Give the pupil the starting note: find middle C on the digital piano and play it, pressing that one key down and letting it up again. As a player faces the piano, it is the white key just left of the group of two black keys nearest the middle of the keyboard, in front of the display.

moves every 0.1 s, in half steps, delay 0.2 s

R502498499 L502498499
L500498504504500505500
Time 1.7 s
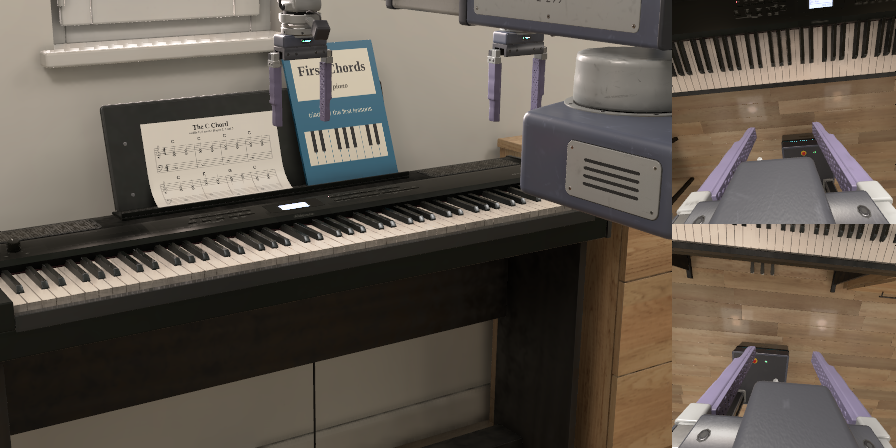C516 R577587709500600500586500552080e591524688 L486587700500600500586500552080e499524678

L496496512509502512500
L491494521516504519500
L488490529520504524500
R499498498 L487484533524504527500
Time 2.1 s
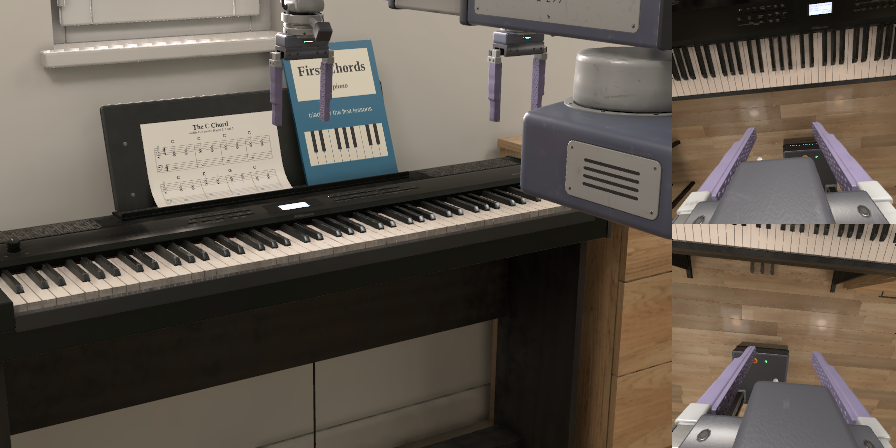C516 R578587709500600500586500552080e591524688 L485587702494600505586503551080e502524677

L486480536525504531500
L488474535525506531500
L488468535525506531500
L487464533525506531500
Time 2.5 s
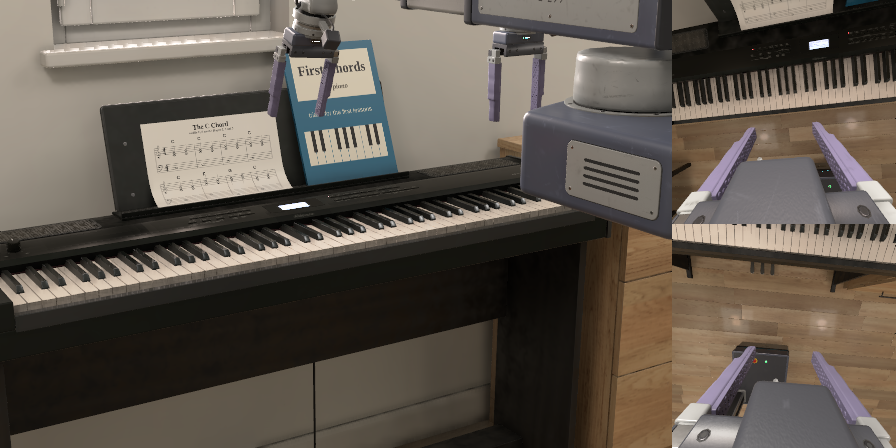C516 R577587709500600500586500552080e591524688 L483584709476595522586511549080e510524673

L488458535525504531500
L488454535525504531500
L488450535525504531500
L488450530522504528500
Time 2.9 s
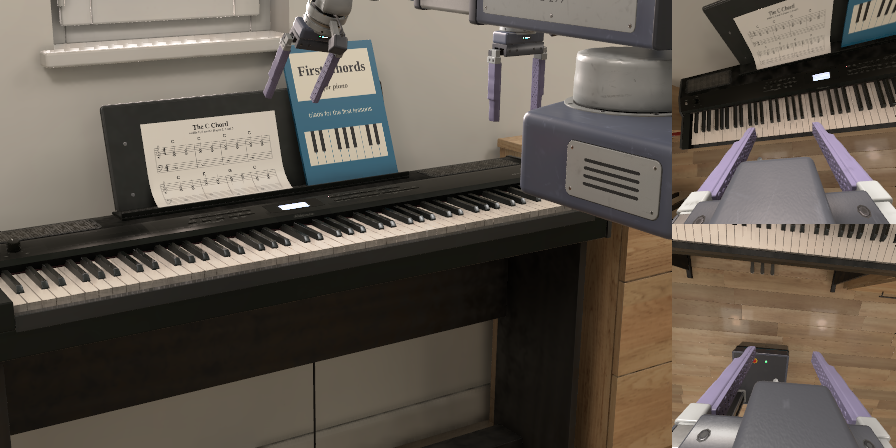C516 R577587709500600500586500552080e591524688 L480577716459583537585519549080e517524670

L492458523517504521500
L495472515511502513500
hold
L500494500501500504500
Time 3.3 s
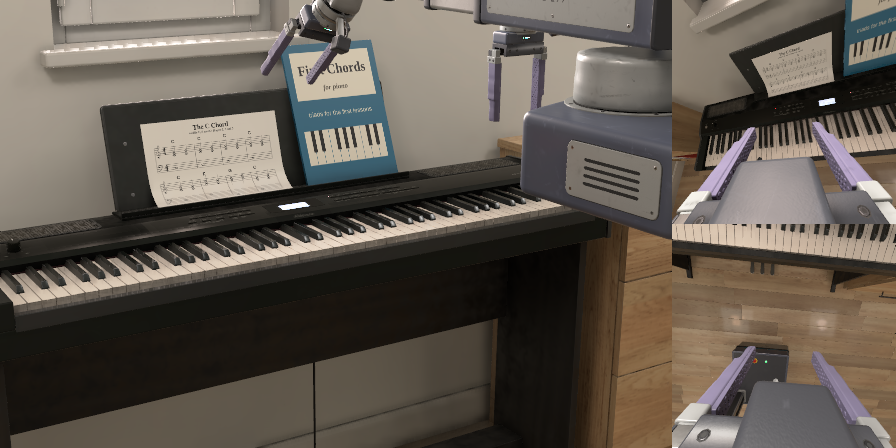C516 R577587709500600500586500552080e591524688 L479569721449572548583525550080e521524668

L499496498
hold
hold
R502502499 L501504497
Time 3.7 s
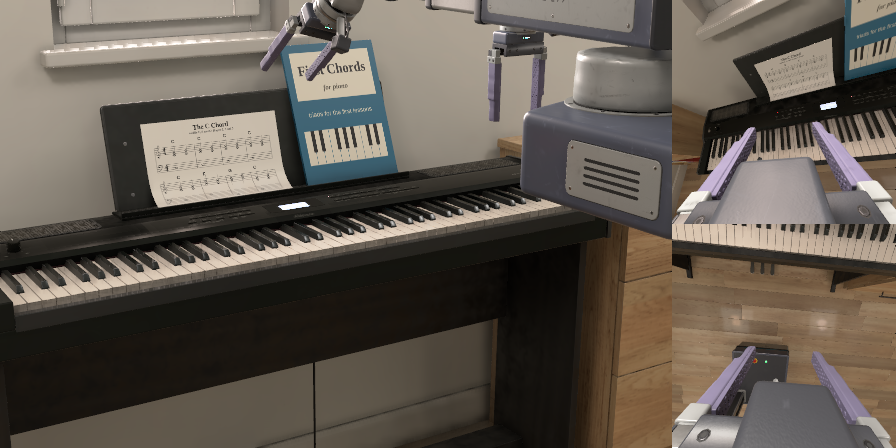C516 R577587709500600500586500552080e591524688 L479569721448571548583526550080e522524668

R502512499e500514500 L501512497e499514498
R502522499e500524500 L502522499e499524498
R500532500e500534500 L500532500e498534501
R499540498e500542500 L500540500e498542501
R499550498e500548500 L499550498e496548501
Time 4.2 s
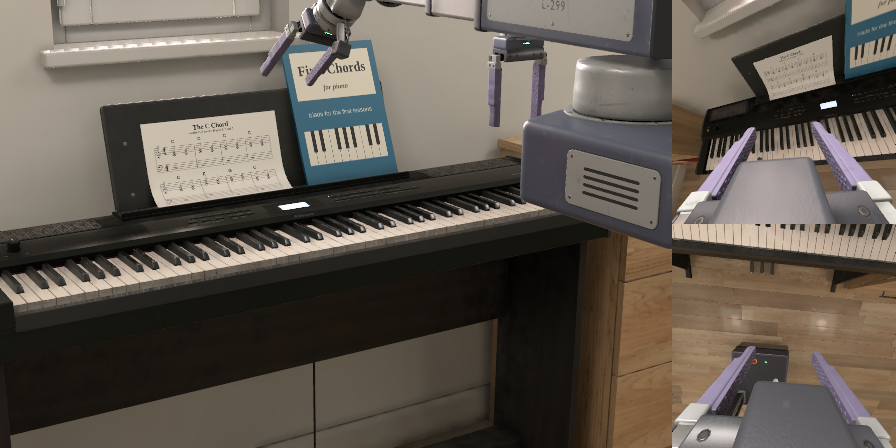C516 R578591709500600500586500552080e591528688 L479573721448571548583526550080e522528668

R499558498e500550500 L499558498e494550502
R500562500e500550500 L502562499e493550505
R500562500e500550500 L502560499e495550504
R502560499e500550500 L502556499503500501500e498550501
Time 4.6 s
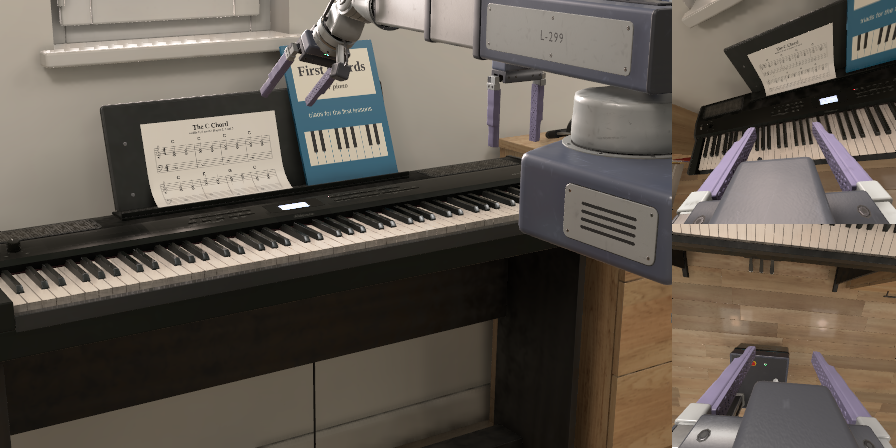C516 R577601709500600500586500552080e591538688 L478583721449572548583526550080e521538668

R502562499e502550499 L501556497e498550501
R502562499e500550500 L499554498e498550501
R499562498e500550500 L499554498e498550501
R499562498e500550500 L500554500e498550501
